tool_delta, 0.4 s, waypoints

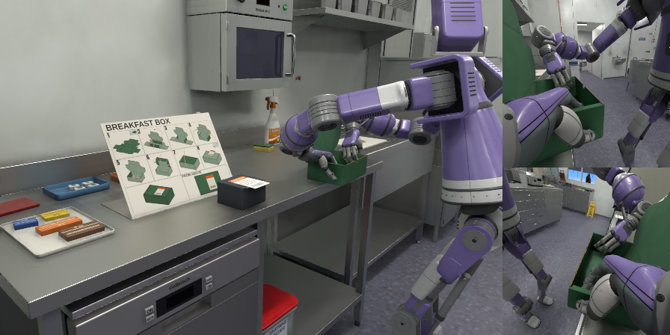R 457 394 1613, 32 93 -17, -64 8 -76, 17, tips 18 30 123, 21 59 122, 4 65 123, -12 67 120. L 325 412 1443, 53 81 -25, -65 20 -74, 4, tips 17 -35 124, 22 -55 125, 4 -53 124, -12 -50 122. Base. Camera 1344, 0 26 97, 100 -1 0

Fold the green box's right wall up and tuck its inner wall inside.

R495496511493501498485t502533485i499487495m500493498r500498500 L497503506500503498496t500483494i499510496m500502499r501502499 B500499500
